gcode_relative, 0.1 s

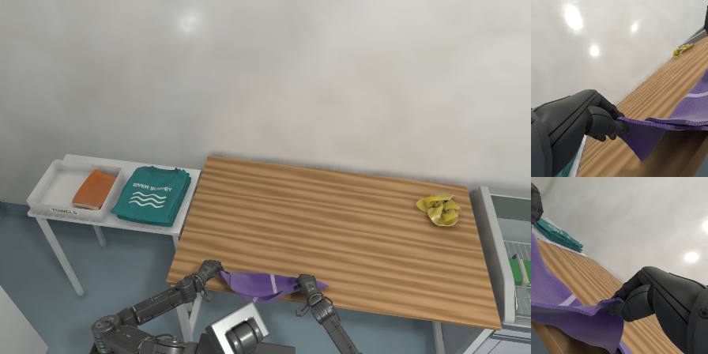R 537 -154 118, 49 32 -81, 77 28 57, 0, tips 12 30 105, 18 43 106, 3 40 106, -11 38 102, -23 40 92. L 543 161 119, 49 -29 -82, -78 28 -56, 0, tips 13 -35 106, 18 -46 107, 4 -45 107, -10 -38 102, -23 -40 92. Base. Camera -382 -96 1651, 69 7 -72, 13 -99 3

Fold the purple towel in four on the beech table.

T1 G91 G1 X2.5 Y-1.6 Z9.2 A0.3 B1.5 C0.4 S0.0
T2 G91 G1 X2.6 Y1.3 Z9.5 A-0.5 B1.2 C-0.5 S0.0
